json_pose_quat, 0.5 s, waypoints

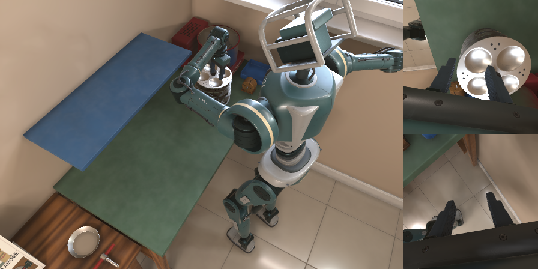R 226 -443 98, 35 -4 -94, -13 -99 -1, 51. L 446 -50 272, 1 1 -100, 100 -6 1, 50. Base. Camera -276 743 1242, 43 -41 -80, -70 -72 0
{"right": {"position": [0.226, -0.443, 0.098], "rotation": [0.007, 0.982, -0.066, 0.179], "gripper": 0.051}, "left": {"position": [0.446, -0.050, 0.272], "rotation": [0.001, 0.729, 0.685, 0.009], "gripper": 0.050}, "base": [0.000, 0.000, 0.000]}

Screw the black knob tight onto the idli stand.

{"left": {"position": [0.393, -0.014, 0.279], "rotation": [-0.004, 0.729, 0.685, 0.006]}}
